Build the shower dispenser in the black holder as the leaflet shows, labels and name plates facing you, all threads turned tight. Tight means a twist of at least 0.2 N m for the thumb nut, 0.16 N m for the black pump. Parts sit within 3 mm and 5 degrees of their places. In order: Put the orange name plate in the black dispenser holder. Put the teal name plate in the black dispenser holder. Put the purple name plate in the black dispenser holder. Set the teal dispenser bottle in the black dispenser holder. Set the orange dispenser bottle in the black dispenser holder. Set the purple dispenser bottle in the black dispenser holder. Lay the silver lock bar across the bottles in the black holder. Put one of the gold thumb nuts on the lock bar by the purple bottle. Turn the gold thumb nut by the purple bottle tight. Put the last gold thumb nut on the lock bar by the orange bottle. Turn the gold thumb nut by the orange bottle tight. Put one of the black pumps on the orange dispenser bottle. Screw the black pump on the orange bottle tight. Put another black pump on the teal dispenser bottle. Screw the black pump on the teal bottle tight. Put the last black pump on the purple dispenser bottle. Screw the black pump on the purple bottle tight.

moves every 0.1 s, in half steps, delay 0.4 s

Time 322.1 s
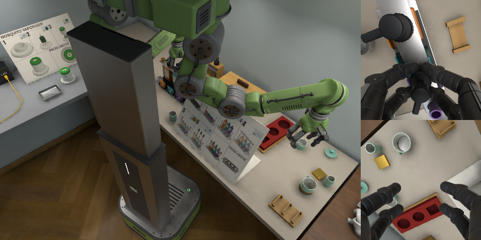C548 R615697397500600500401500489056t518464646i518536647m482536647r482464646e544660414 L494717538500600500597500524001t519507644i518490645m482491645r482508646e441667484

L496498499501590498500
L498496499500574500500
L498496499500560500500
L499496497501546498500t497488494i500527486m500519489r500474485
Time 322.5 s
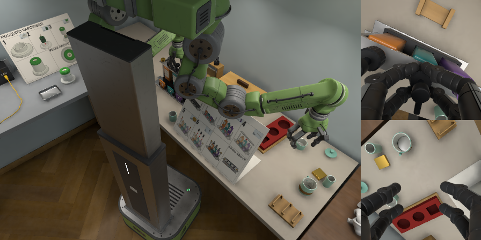C548 R615697398500600500401500489056t518464646i518536647m482536647r482464646e544660414 L494717538500600500585500448001t520507644i518489645m482492645r482509646e440664484

L499496497501526498500
Le501470503
hold
hold
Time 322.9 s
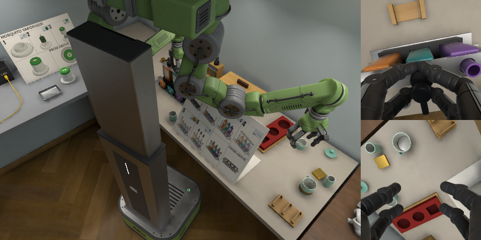C548 R615697398500600500401500489056t518464646i518536647m482536647r482464646e544660414 L494718538500600500544500410000t521500641i518489645m482498643r482507645e440661483

L501496498500480500500m500516490
L501496498500460500500t497502500i500518491m500507495r500482489
L498496499500450500500t498517504i500499498m500489501r500502497
L498496499500450500500t498525505i500485501m500477503r500517500
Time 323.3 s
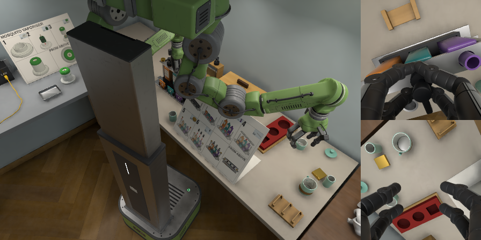C548 R615697398500600500401500489056t518464646i518536647m482536647r482464646e544660414 L494718538500600500534500406000t522497640i518489645m482499643r482508646e440660483

L498496499500458500500t498529506i500481502m500475504r500520501
L500496496498470499500t498529505i500482502m500478503r500521501
L503500493498484499500t497528505i500492501m500491501r500519501
Lt497526504i500498500r500517501
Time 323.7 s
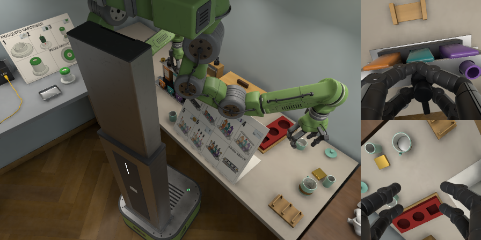C548 R615697398500600500401500489056t518464646i518536647m482536647r482464646e544660414 L494718538500600500555500417000t521501641i518490645m482497643r482509646e440661483

Lt499502501i500501500r500503501
Lt500492500r500496501
Lt501489499m500501500r500493500
hold
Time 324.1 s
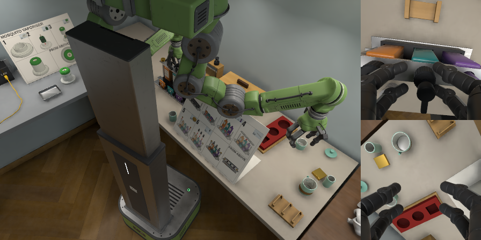C548 R614697398500600500401500489056t518464646i518536647m482536647r482464646e544660414 L493717539501600500573499432042t519530646i518472647m482472646r482528646e440662483

hold
Lt500499500
L499494497
L499476497
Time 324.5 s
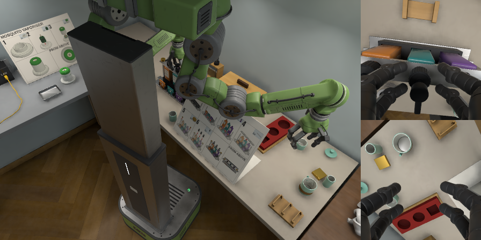C548 R615697397500600500401500489056t518464646i518536647m482536647r482464646e544660414 L494717538500600500573500432041t518530647i518473647m482472646r482530647e440662483

L498454499
L498440499500498500500
L497436501500492500500
L507452505500468500500
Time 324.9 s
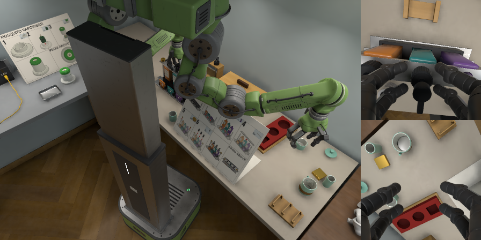C548 R615697398500600500401500489056t518464646i518536647m482536647r482464646e544660414 L494717538500600500573499432038t519527646i518473647m482473646r482527647e440662483

L518472509499440502500
L527486514497426501500e526494523
L532492516498420499500e529496526
L536494518500418500500
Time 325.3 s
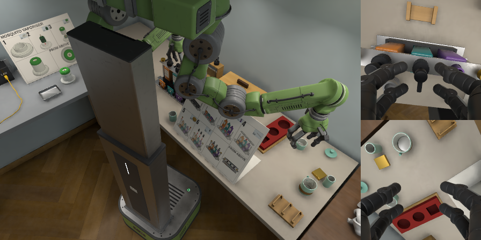C548 R615697397500600500401500489056t518464646i518536647m482536647r482464646e544660414 L494706538501600500575500433038t519527646i518473647m482473646r482527647e441657484

L536496518500418500500
L538494519501420498500
L537496516501420498500
L538496519500418500500
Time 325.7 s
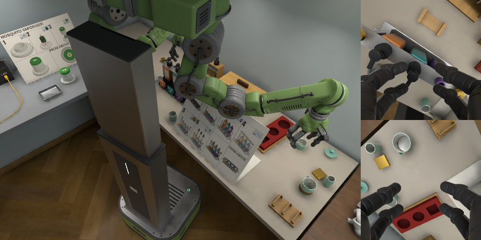C548 R615697397500600500401500489056t518464646i518536647m482536647r482464646e544660414 L500701541500600500598500478038t519527646i518473647m482473646r482527647e446656489

L539498521500418500500
L542498520500418500500
L540498519503420499500
L540498519503420499500
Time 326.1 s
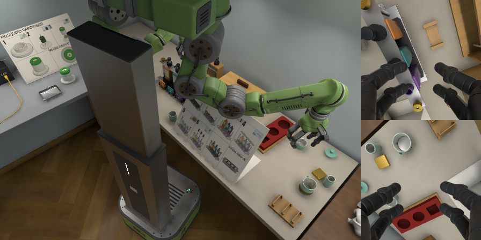C548 R615697398500600500401500489056t518464646i518536647m482536647r482464646e544660414 L508701545500600500593500538038t519527646i518473647m482473646r482527647e453658495

L540498519501420498500
L540496519501418498500
L540498519501418498500
L540498519501418498500
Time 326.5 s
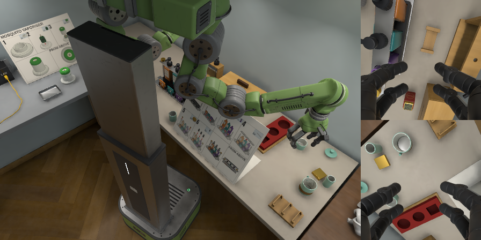C548 R615697398500600500401500489056t518464646i518536647m482536647r482464646e544660414 L518701549500600500554500584038t519527646i518473647m482473646r482527647e462659501

L540498519501418498500
L540498519501420498500
L538500519501420498500
L538500519501418498500
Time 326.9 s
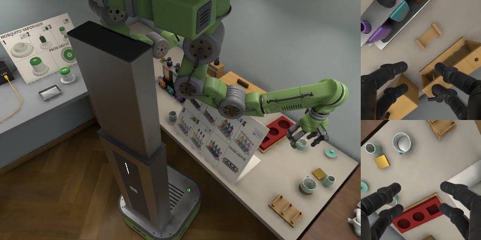C548 R615697397500600500401500489056t518464646i518536647m482536647r482464646e544660414 L527701554500600500497500600038t519527646i518473647m482473646r482527647e470660507

L536500518501418498500
L536502518501418498500
L534504517501418498500
L533506515501418498500
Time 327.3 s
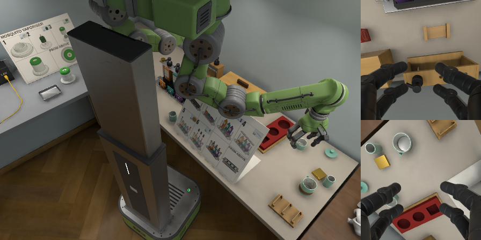C548 R615697398500600500401500489056t518464646i518536647m482536647r482464646e544660414 L536701558500600500441500580038t519527646i518473647m482473646r482527647e478658512

L531508514501420498500
L524516511501424498500
L514526508501432498500
L505534504501458498500
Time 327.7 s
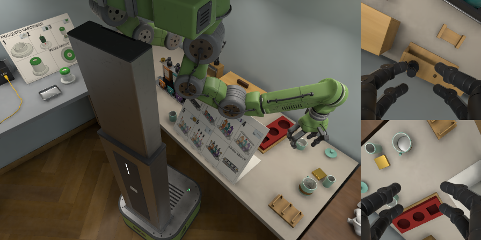C548 R615697397500600500401500489056t518464646i518536647m482536647r482464646e544660414 L545702562500600500405500532038t519527646i518473647m482473646r482527647e485654516

L499534502501484498500
L496522499
hold
hold
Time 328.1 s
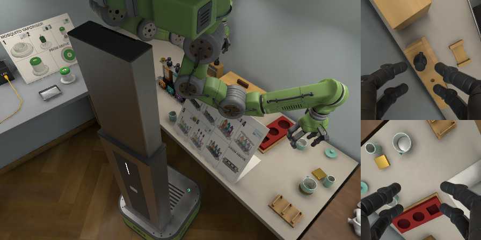C548 R615697397500600500401500489056t518464646i518536647m482536647r482464646e544660414 L551706565500600500403500477038t519527646i518473647m482473646r482527647e489650518

hold
hold
L496498500
hold
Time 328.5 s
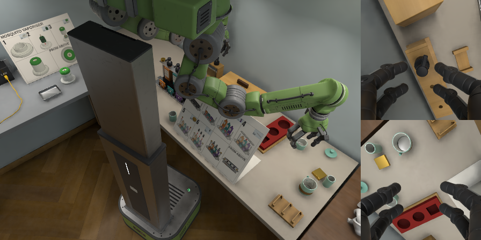C548 R615697398500600500401500489056t518464646i518536647m482536647r482464646e544660414 L551711565500600500405500470038t519527646i518473647m482473646r482527647e489650518

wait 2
L494512498500490500500
L494530498501482503500
L494546498500486500500
L496548499
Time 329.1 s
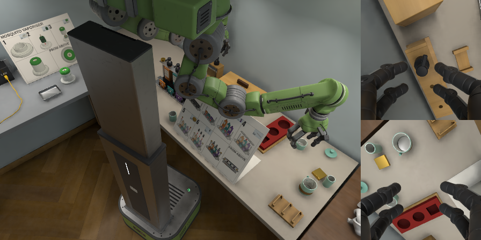C548 R615697398500600500401500489056t518464646i518536647m482536647r482464646e544660414 L551711565500600500405500470038t519527646i518473647m482473646r482527647e489650518

L496544499500500500500
L498534499
L498518499
L496504499
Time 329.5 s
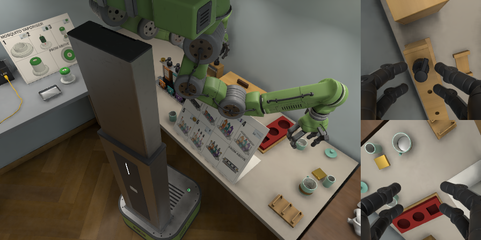C548 R615697397500600500401500489056t518464646i518536647m482536647r482464646e544660414 L551717565499600500407499462038t519527646i518473647m482473646r482527647e489651518

hold
L496498499501500498500
hold
hold
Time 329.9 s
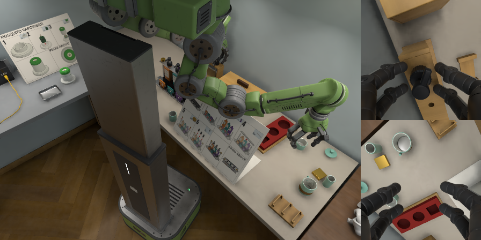C548 R615697398500600500401500489056t518464646i518536647m482536647r482464646e544660414 L551724565499600500408499462038t519527646i518473647m482473646r482527647e490649519

Lt500498500i500503500m500502500r500497500
Lt500495500i500505500m500504500r500495500
Li500505500
Lt500495500i500505500m500504500r500495500
